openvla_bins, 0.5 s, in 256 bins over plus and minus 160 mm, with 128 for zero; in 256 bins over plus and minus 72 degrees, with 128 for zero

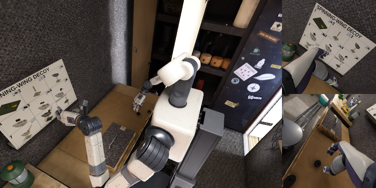R -21 122 1362, -15 72 68, -57 50 -65, 46, tips 15 16 124, 23 77 125, 6 77 125, -10 40 66, -22 39 59. L -370 72 834, -28 -33 90, 96 -10 26, 96, tips 15 12 123, 21 -106 124, 4 -106 125, -13 -107 122, -28 -104 102. Base. Camera 1841, 7 -76 -65

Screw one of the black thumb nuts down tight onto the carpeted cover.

128 149 151 124 126 118 121 128 128 128 128 128 128 128 128 128 128 128 128 128 128 128 128 128 128 128 128 128 255 128 128 128 128 128 128 128 128 128 128 128 128 128 128 128 128 128 128
